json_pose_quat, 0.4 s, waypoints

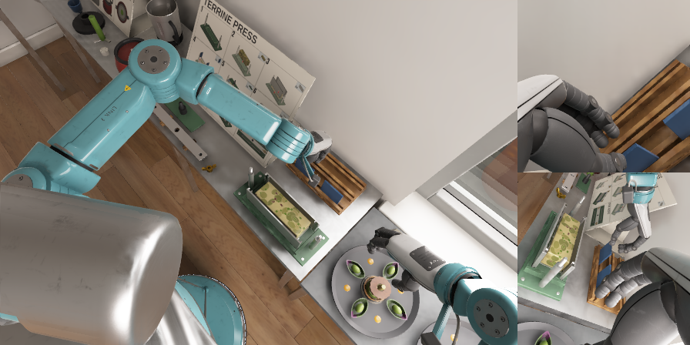R 482 -244 203, 0 0 -100, 35 94 0, 55, tips 15 12 124, 24 81 125, 6 82 125. L 594 29 106, 0 0 -100, -100 0 0, 16, tips 15 -31 124, 24 -62 125, 6 -62 125. Base. Camera 233 -136 788, 31 31 -90, 73 -68 2
{"right": {"position": [0.482, -0.244, 0.203], "rotation": [0.001, -0.176, -0.984, 0.000], "gripper": 0.055, "thumb": [0.015, 0.012, 0.124], "index": [0.024, 0.081, 0.125], "middle": [0.006, 0.082, 0.125]}, "left": {"position": [0.594, 0.029, 0.106], "rotation": [0.001, -0.707, 0.707, 0.001], "gripper": 0.016, "thumb": [0.015, -0.031, 0.124], "index": [0.024, -0.062, 0.125], "middle": [0.006, -0.062, 0.125]}, "base": [0.000, 0.000, 0.000]}

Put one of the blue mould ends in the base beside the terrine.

{"right": {"thumb": [0.015, 0.011, 0.124], "index": [0.023, 0.082, 0.125]}, "left": {"position": [0.593, 0.030, 0.077], "rotation": [-0.003, -0.707, 0.708, 0.000], "index": [0.023, -0.062, 0.125]}}
